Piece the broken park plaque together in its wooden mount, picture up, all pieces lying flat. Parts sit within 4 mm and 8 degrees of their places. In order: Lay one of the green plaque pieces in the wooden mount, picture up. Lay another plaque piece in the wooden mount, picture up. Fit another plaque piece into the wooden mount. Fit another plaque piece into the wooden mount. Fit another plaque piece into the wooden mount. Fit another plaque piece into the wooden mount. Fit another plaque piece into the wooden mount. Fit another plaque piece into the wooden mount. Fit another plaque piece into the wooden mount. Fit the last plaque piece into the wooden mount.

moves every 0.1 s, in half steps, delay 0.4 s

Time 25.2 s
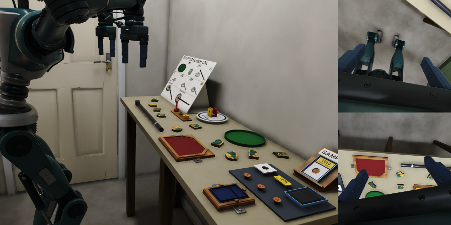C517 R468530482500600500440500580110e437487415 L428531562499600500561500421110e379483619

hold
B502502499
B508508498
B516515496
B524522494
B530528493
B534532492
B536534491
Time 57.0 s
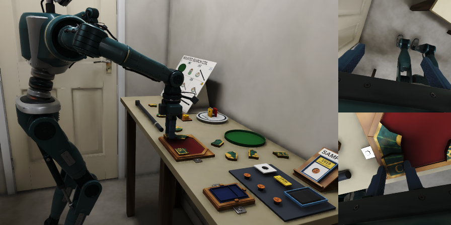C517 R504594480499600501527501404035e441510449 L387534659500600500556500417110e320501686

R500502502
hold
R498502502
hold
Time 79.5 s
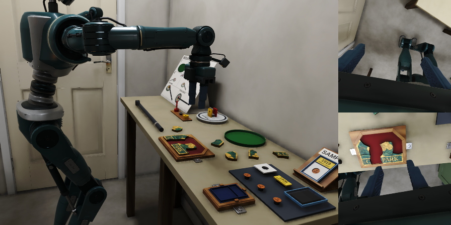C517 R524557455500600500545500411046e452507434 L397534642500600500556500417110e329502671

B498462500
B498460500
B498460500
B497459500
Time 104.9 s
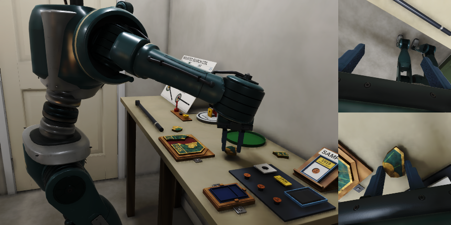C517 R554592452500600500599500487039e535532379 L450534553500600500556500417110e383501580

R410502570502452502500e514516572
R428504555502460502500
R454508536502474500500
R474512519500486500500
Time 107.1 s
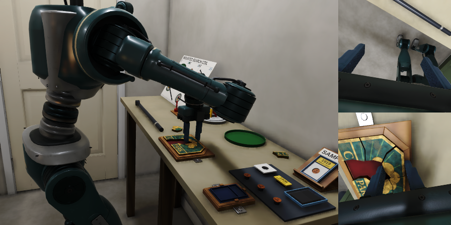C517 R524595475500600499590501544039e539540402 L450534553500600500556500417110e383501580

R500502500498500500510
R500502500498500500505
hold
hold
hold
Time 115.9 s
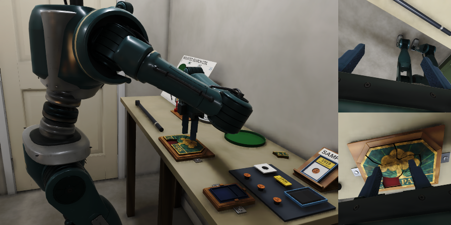C517 R523589469500600500541500409053e536544397 L450534553500600500556500417110e383501580

R635500476500438498500
R633500476500438498500
R635500476500438498500
R633502476500440500500
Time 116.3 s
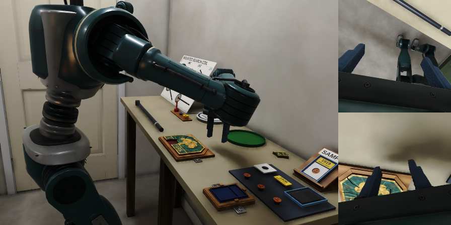C517 R545589466499600500568500427053e537538391 L450534553500600500556500417110e383501580

R629502477498442500500
R610504481498448498500
R589508485500458498500
R557514491500472498500
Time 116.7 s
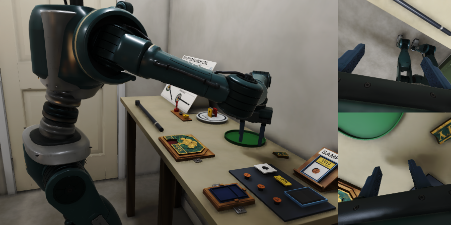C517 R573589461499600500593501462053e539534394 L450534553500600500556500417110e383501580

R531518496498484500500
R512516500
hold
R500502500500500498500
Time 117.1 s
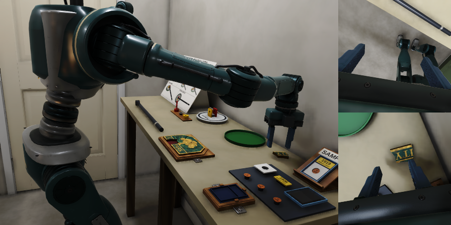C517 R598590456499600501600501500053e542531405 L450534553500600500556500417110e383501580

hold
hold
R503504507
R504510511500500502500
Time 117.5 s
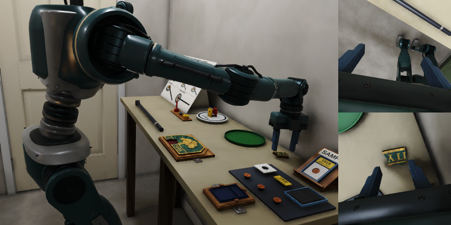C517 R601592456499600500600501505053e542531410 L450534553500600500556500417110e383501580

R506514511
R505516507
R504516503500502500500
R502516502
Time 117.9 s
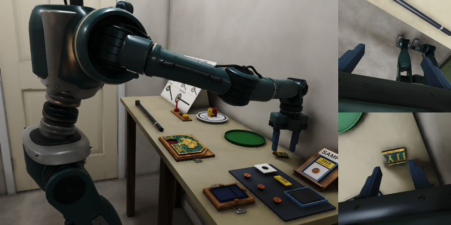C517 R601593457500600500600500504053e542531410 L450534553500600500556500417110e383501580

R502514502
R500510500
hold
R500502500
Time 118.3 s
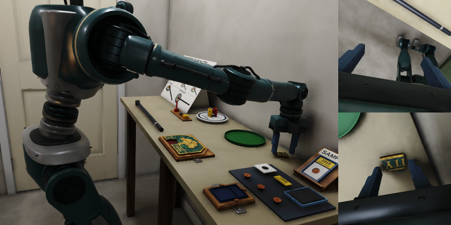C517 R602596458499600500600501504053e542532415 L450534553500600500556500417110e383501580

hold
hold
R500500500500500500483
hold
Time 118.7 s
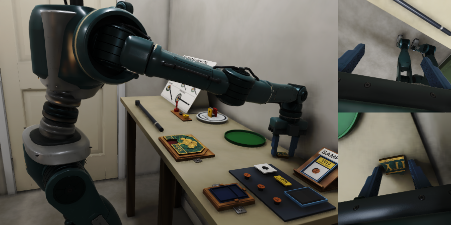C517 R602598458499600500600501504053e542532416 L450534553500600500556500417110e383501580

hold
hold
R500498500
R500486500500500500493
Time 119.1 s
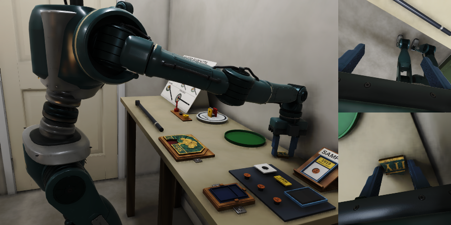C517 R602598458499600500600501504046e541532416 L450534553500600500556500417110e383501580

R498470500502498500504
R483454503502490500500
R464446505500480500500
R437458510500462500500
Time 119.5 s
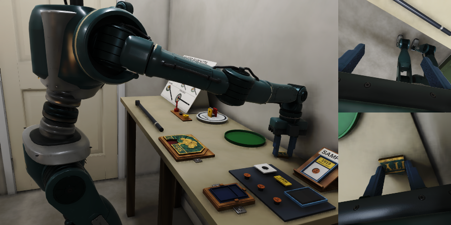C517 R602598458499600500600501504040e542532416 L450534553500600500556500417110e383501580

R410480512500448500500
R385496516500434502500
R370500517500426502500
R366500518500424502500
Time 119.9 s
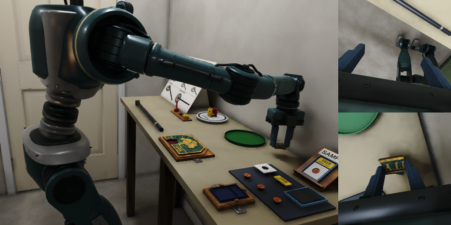C517 R597588459500600500599500514040e542530409 L450534553500600500556500417110e383501580

R364500517500422502500
R364500517502422502500
R363500519502422502500
R363500519500422502500
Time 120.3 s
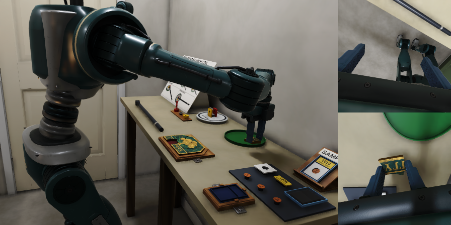C517 R573587462500600500581500558040e541531396 L450534553500600500556500417110e383501580

R365500520500422502500
R365500520500422502500
R370502519500426502500
R389508516500438502500
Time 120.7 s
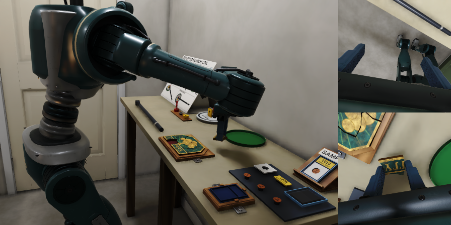C517 R545587465500600500539500592040e539532390 L450534553500600500556500417110e383501580

R412514513502450502500
R444520507502466500500
R469522504500482500500
R487516504500494500500
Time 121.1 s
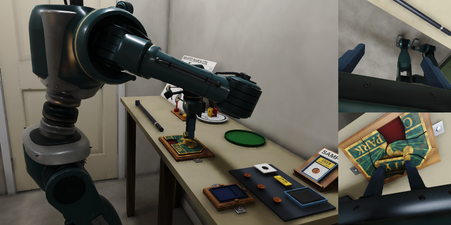C517 R521587468500600500491500600040e539535395 L450534553500600500556500417110e383501580

R496506501
hold
hold
R500500500
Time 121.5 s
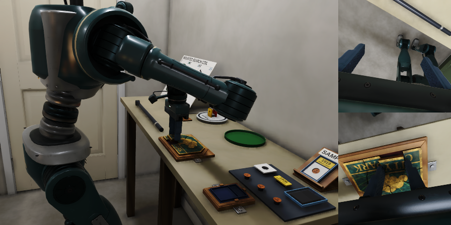C517 R507591470500600500465500594040e539538401 L450534553500600500556500417110e383501580

R502504500500496498500
R502508498500494498500
R500508498500496498500
R500508498
R500506500
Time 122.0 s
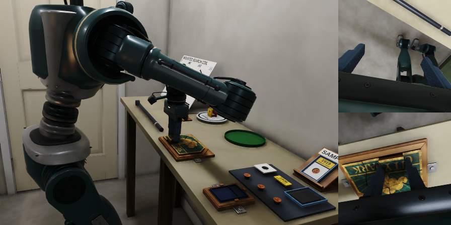C517 R507592470500600500465500594040e539539402 L450534553500600500556500417110e383501580

R500506500
R500504500
hold
hold
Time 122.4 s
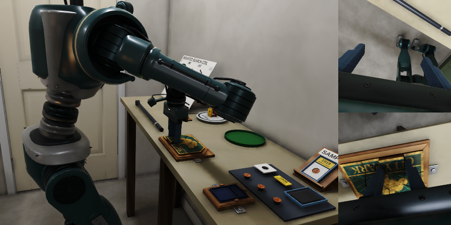C517 R507593470501600501462500593040e539539401 L450534553500600500556500417110e383501580

R500500500500500500510
R500500500500500500506
hold
hold
